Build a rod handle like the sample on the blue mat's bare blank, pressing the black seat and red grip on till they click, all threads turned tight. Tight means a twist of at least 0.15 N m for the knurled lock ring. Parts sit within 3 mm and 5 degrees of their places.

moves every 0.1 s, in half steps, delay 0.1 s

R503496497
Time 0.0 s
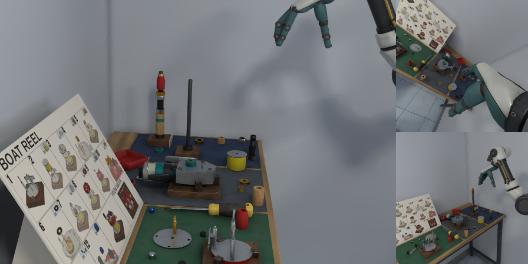C518 R566538557500600500400500506096t515488623i521606624m504606625r487607622l472604602e634552544

B503500504
B510499513
B520497527
B529496539
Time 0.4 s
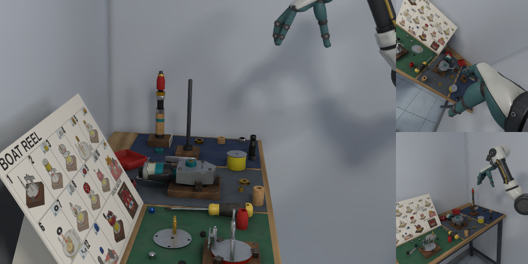C518 R564537553500600500400500503096t515488623i521606624m504606625r487607622l472604602e632552543

B536496548
R491502498 B540496554
B541496556
B540496554
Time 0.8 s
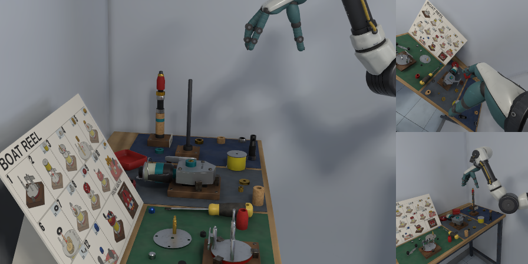C518 R543538534501600500401501489096t515488623i521606624m504606625r487607622l472604602e616552534

B536496549
B529497539
B520498527
B510499514
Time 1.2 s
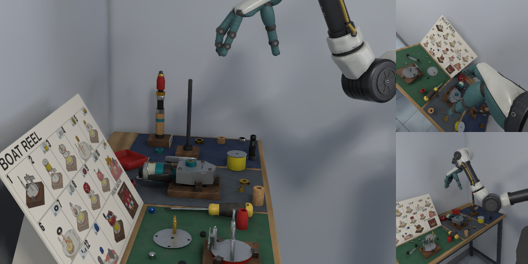C518 R528538514501600500403501476096t515488623i521606624m504606625r487607622l472604602e599551522

hold
hold
hold
hold
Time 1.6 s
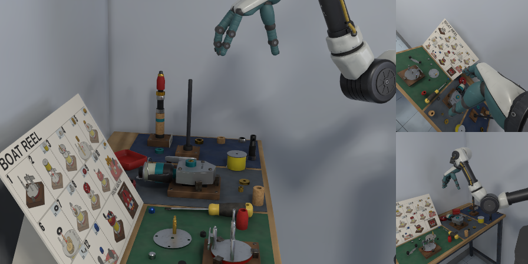C518 R528537512500600500403500475096t515488623i521606624m504606625r487607622l472604602e597552520

hold
hold
hold
hold
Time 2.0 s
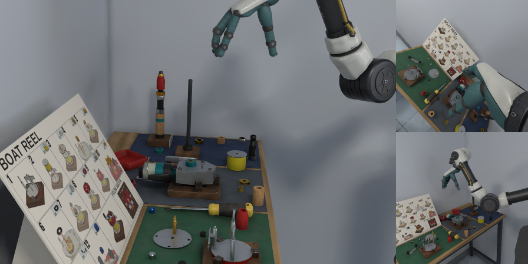C518 R527538511501600500403501475096t515488623i521606624m504606625r487607622l472604602e597552520

R506496499
hold
hold
Rm500497500
Ri498500500m500480498r500487501l500497502
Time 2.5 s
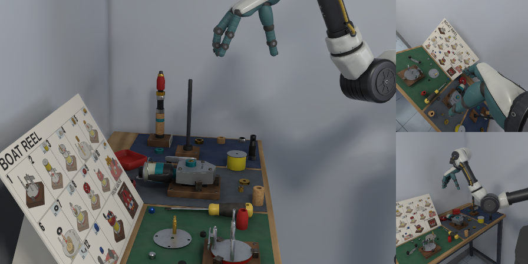C518 R527538511501600500403500475096t515488623i521606624m504606625r487607622l472604602e597552520

Ri496500500m500453483r500460494l502476507
Ri495500500m502445459r502440468l506444494
Rm503463455r503452451l507441464
Ri498500500m502487469r502478455l504465454
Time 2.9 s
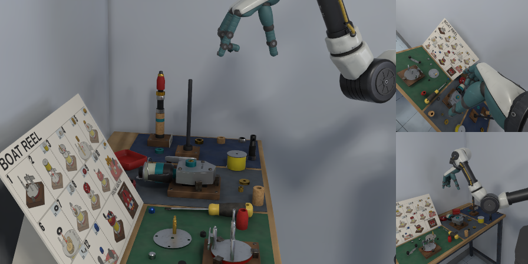C518 R527538511501600500403501475078t515488623i517606624m504557605r487561612l474573609e597552520

Rr501496477l501493469
Rl500501487
Rt500502501i500498501r500500497
R502506500t500512501i500489501
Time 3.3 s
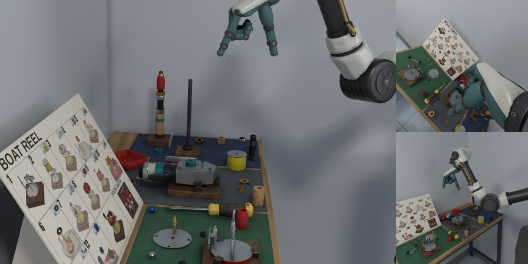C518 R527538511501600500403501475072t515488623i515605624m506544575r490540568l478539562e597552520

R501520504498500500500i500488501
R491546504494502500500t500512501i500487500
R479568505489504499500i500488500
R471590507485506498500t500506499i500487500
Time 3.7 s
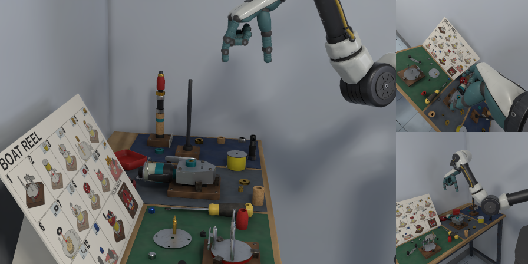C518 R527542512501600498403500475052t515501626i515592625m506544574r490540566l479539560e597555521

R469600510481504497500t500509499i500488500
R484604518478502495500t500510500i500495500
R503602528476498496500t500510500i500497500
R529594540476496496500i500491499m500500499l500501499
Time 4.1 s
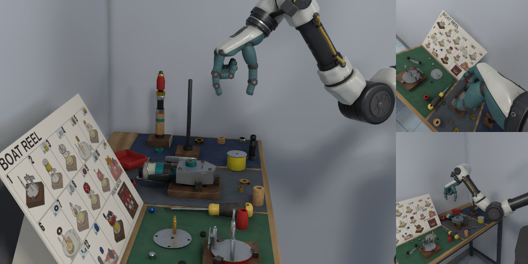C518 R521562514504599486402500478035t515511624i515577625m506544574r490540566l479539560e600568530

R547586548476494496500t500499500i500499500m499500500
R558582551476492494500t500504499i500495499m499500500
R560580551476492494500t500502500i500503501m500500501
R557578546476494494500
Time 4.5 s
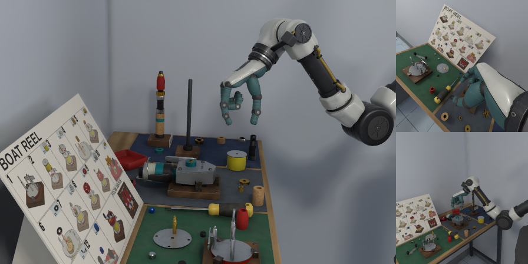C518 R528580522508595470403500474028t515515624i516573625m506544574r490540566l478539559e609585546

R549574539480496495500
R536560528484498496500
R523544517491498496500
R510522508
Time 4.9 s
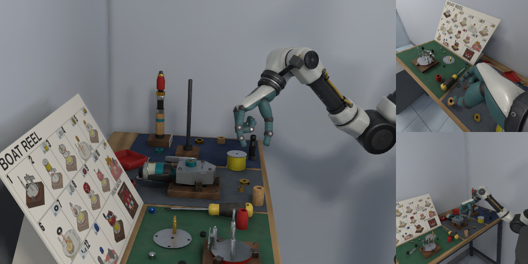C518 R537593530512590459404500472027t515518625i515575626m506544575r490540566l478539559e622596567

R505508503
R502500500
hold
hold
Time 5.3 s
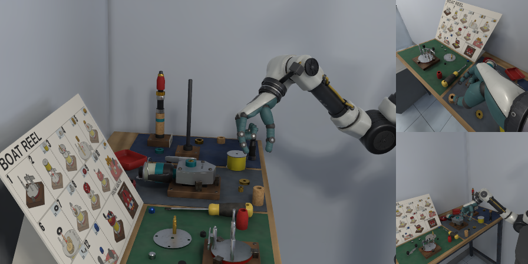C518 R539598531513589456404500471027t515518625i515575626m506544575r490540566l478539559e624597570

hold
hold
R503494497
R503492497
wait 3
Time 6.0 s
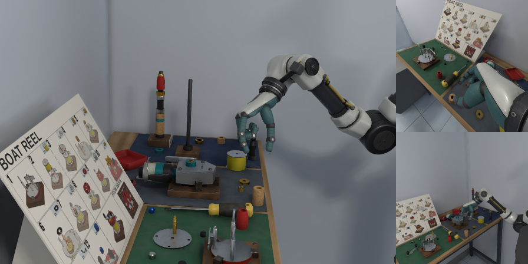C518 R539598531513589456404500471027t515518625i515575626m506544575r490540566l478539559e624597570

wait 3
R505514495
R508532492
R515558484
R516570482
R515568484
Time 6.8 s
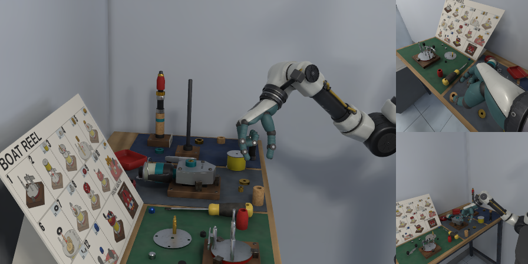C518 R540604530513589456404500471027t515518625i515575626m506544575r490540566l478539559e627598568

R508548492
R503524497
hold
hold
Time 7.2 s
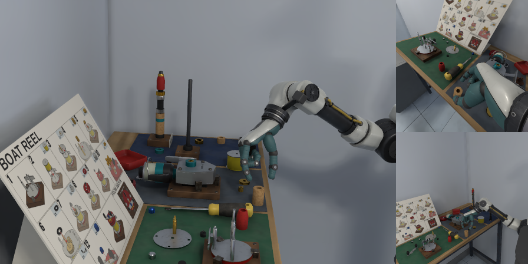C518 R542615528514589456404500471027t515518625i515575626m506544575r490540566l478539559e632601566

hold
hold
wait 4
R499508496
R496520493
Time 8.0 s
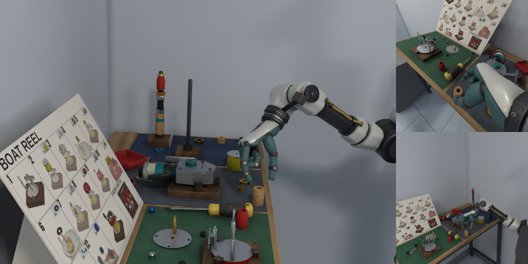C518 R542615528513589456404500471027t515518625i515575626m506544575r490540566l478539559e633601566

R496532493
R499536494t500506500i500493500
R501532498
R503520497t500506500i500493500
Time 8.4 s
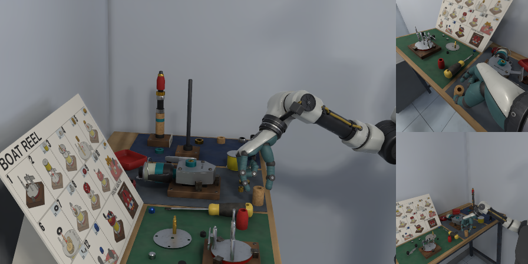C518 R541622527514589456404500471022t515521625i516572626m506544575r490540566l478539559e633602564

R502508500t500505500i500493500
R502502500t500505500i500493500
R502498500t500505500i500492500
Rt500503499i500495498m500500499
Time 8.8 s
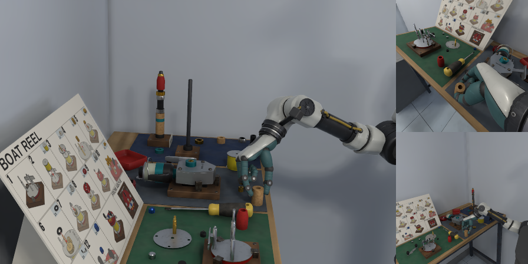C518 R541624527513589456404500471014t515525625i516565626m506544575r490540566l478539559e634602564

Rt500508498i501491497m500500498r500501499l501500499
Rt501514496i502488495m500500497r500500497l501500497
Rt501515496i502487496m500500497r500500497
Rm500500497r500500497l501500497
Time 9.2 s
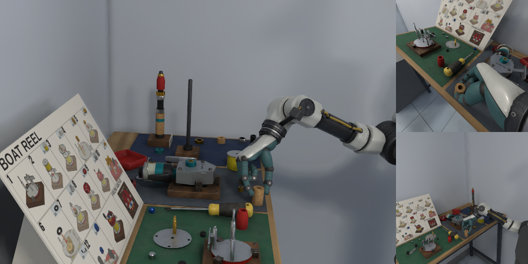C518 R541624527513589456404500471012t515526624i515563625m506544572r490540564l479540557e634602564

Rm500500497r500500497
R501490498500502500500m500500497r500500497l500500498
R502478500500506500500
R501466504500514502500t501513497i502486496m500500497r500501497l500500498
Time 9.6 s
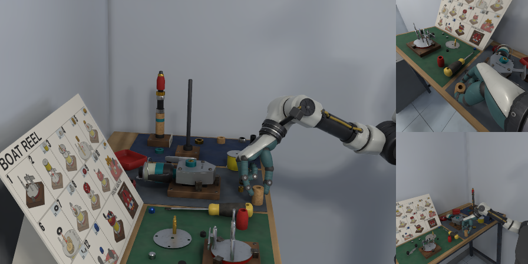C518 R541623527513589456404500472012t515527624i515563626m506544569r490540560l479540555e634602564

R499460511500524502500
R492452527500530500500m500500497r500501498l500501498
R481442548500530500500
R474440562500532500500m500500497r500501499
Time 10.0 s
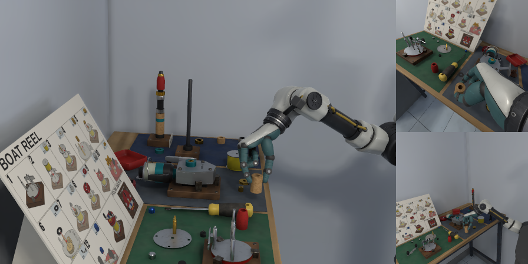C518 R539615531505589455401500488012t515527624i515563626m506544565r490541558l478540552e635602563

R476454560500534500500
R475464558500536500500m500501498r500501499l500501499
R475466558500538500500
R469458567500536500500
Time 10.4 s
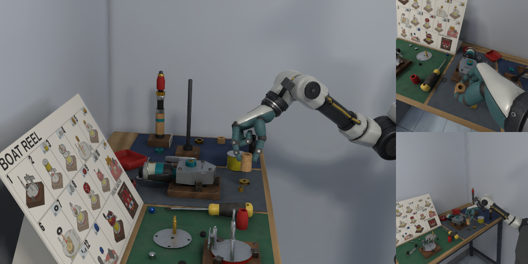C518 R533607543495589454401500511012t515527624i515563626m506545563r490542557l478541551e632601570

R466450577500528500500r499501499
R461442584500522500500
R462440586502516500500
R462436586502512500500
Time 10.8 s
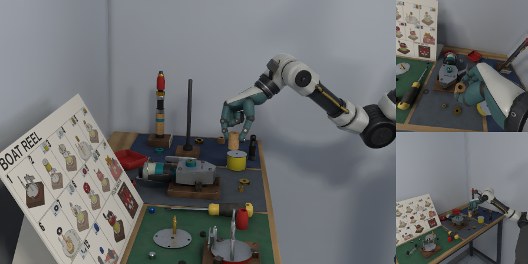C518 R526597559487589456405500530013t515527624i515563626m506545563r490543556l478542551e627596581

R463434581500508502500
R463434581500506502500
R463434581500506500500
R463432581
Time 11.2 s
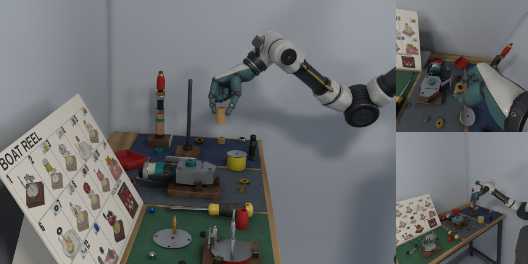C518 R517585576484589457406500535013t515527624i515563626m506545563r490543556l478542551e619585595

R463432581500504502500
R463432581500504502500
R463434581
R462434580502504500500
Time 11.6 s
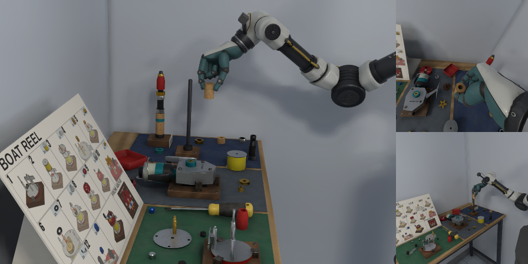C518 R509573592483589457407500537013t515527624i515563626m506545563r490543556l478542551e612573603

R465438575
R472448561
R482462544500502502500
R491476523
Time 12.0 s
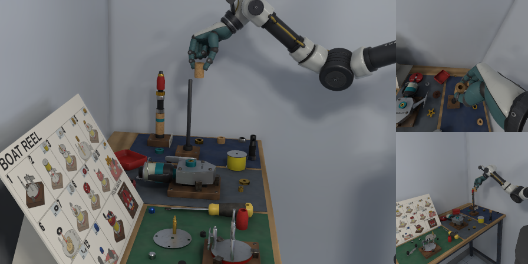C518 R502562606483589458408500539013t515527624i515563626m506545563r490543556l478542551e603561604

R498486509
hold
hold
hold
hold
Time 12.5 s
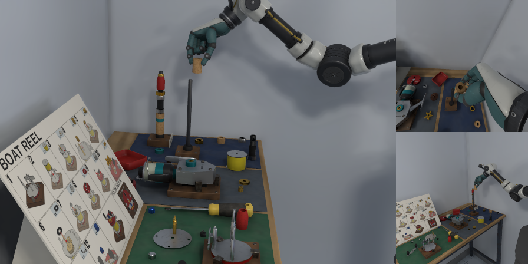C518 R501560609482589458408500539013t515527624i515563626m506545563r490543556l478542551e601558603

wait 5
R504494499
hold
hold
R493500487
R484506479
R479512474t500513497r500501500
R483514480
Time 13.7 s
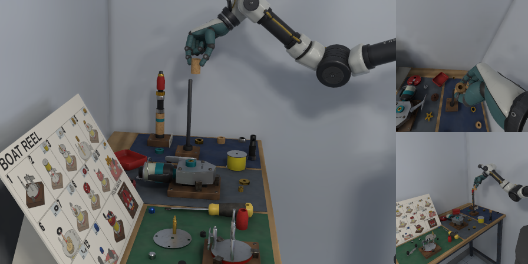C518 R499561607482589458408500539013t515527624i515563626m506545563r490543556l478542551e600559601

R490516486
R499516494
R503522497
R504532499
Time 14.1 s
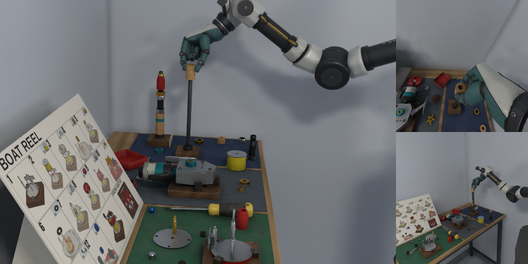C518 R496565604482589458408500539013t514526624i515563626m506545562r490543556l478542551e598560598

R503546497
R503560497
R503570497
R504574499
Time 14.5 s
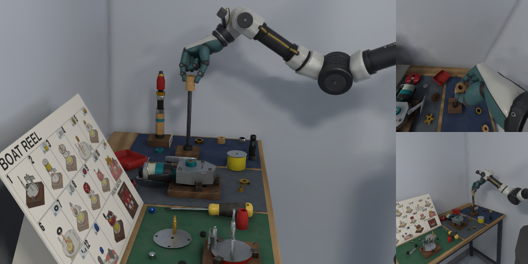C518 R497574604482589458408500539013t514527624i515563626m506545562r490543556l478542551e601564598

R504576499
R503576497
R503576497
R503576497
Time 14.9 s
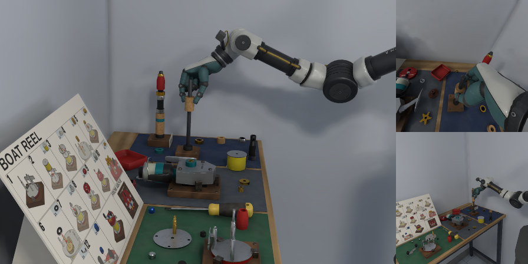C518 R497590604482589458408500539013t514527624i515563626m506545562r490543556l478542551e605569598

R504578499
R504574499
R503568497
R503556497
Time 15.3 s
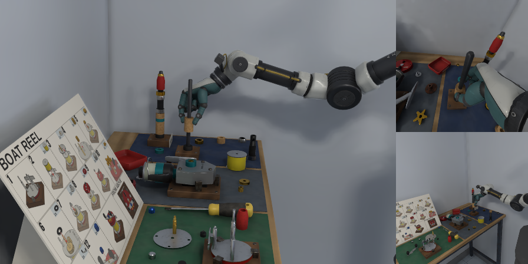C518 R497606604482589458408500539012t514527624i515563626m506545562r490543556l478542551e606573596

R503538497
R503520497
R503508497
hold
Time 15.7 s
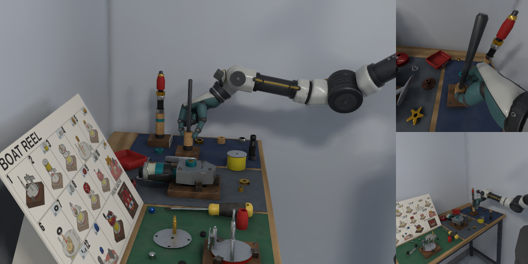C518 R497615604482589458408500539012t514527624i515563626m506545562r490543556l478542551e607575594

hold
R502496500t502510498i502489497
R502494500t500503499i500496499
Rt500499500i500501500
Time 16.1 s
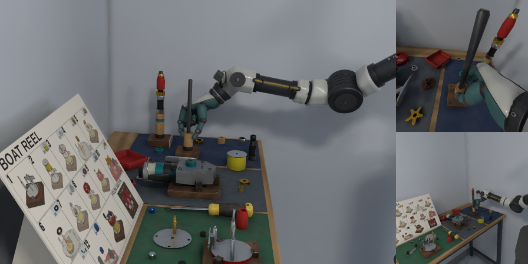C518 R497615604482589458408500539013t515527624i515563626m506545562r490543556l478542551e606575594

Rt500497500i500503500
Rt500495500i500505500
Rt500495500i500507500m500499505r500498503l501498502
Rt500499500i500505500m500499506r500499503l501497503
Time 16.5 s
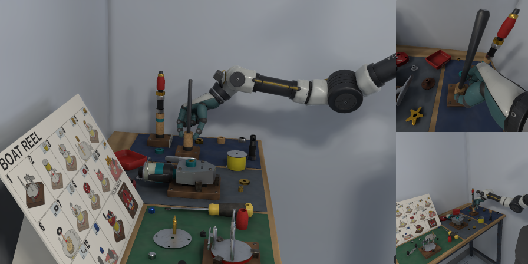C518 R496615604482589458408500539019t515522624i515568626m506545563r490543556l478542551e606575594

Rt500501500i500502500m500500506r500498506l500499504
R504494501t500497500i500504499m500500506r500499504l500500503
R513488509m500499505l500500502
R522482521502502500500r500500502l501500502
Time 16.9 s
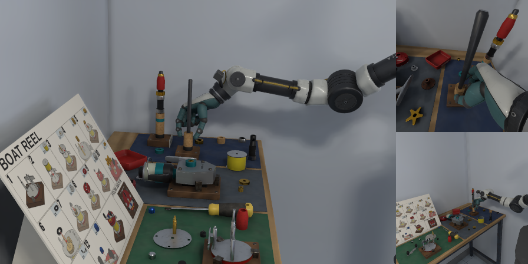C518 R497615604482589458408500539023t515520624i515573625m507544571r490541562l478540556e606575594

R539472532503502497500i500501500m500500502r500500502
R553466530507504496500r500500502l501500502
R566460502513506495500r500500502l500500502
R572460466518508491500
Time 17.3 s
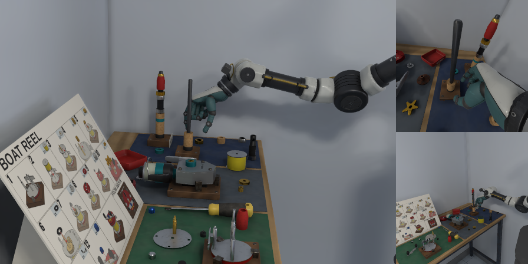C518 R504610610482591462409500541026t514518624i515575625m506544574r490541564l479539558e613576601

R558462426524510488500r500500501l500500501
R537468400525512485500
R504476386523512486500
R477482384523512486500
